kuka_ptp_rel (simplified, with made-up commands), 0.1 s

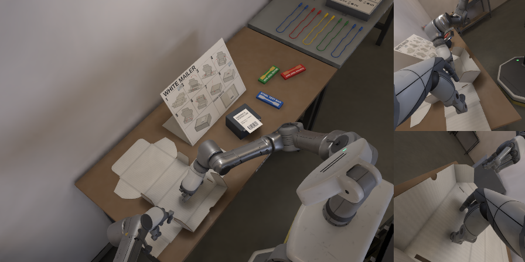R joints 33 29 -50 110 51 -65 -29, 553 -11 17, 22 0 -97, 0 100 0, 42, tips 12 11 134, 14 90 134, 7 47 78, -11 44 70. L joints 72 69 -88 115 119 -39 -49, 519 188 108, -9 -6 -99, 0 100 -6, 23, tips 15 -23 122, 17 -78 123, 7 -47 78, -11 -43 70. Torso joints 754. Base. Camera 96 428 1376, 37 -43 -82, -81 -58 -7

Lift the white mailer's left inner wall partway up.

R: GRIP(44.9)
L: PTP_REL {A1 -2.38, A2 0.59, A3 2.05, A4 -2.47, A5 2.17, A6 -1.35, A7 -4.62}
L: GRIP(24.6)
L: SET_thumb({thumb_x 0.2, thumb_y -2.5, thumb_z 0.0})
L: SET_index({index_x 0.2, index_y 1.6, index_z 0.0})
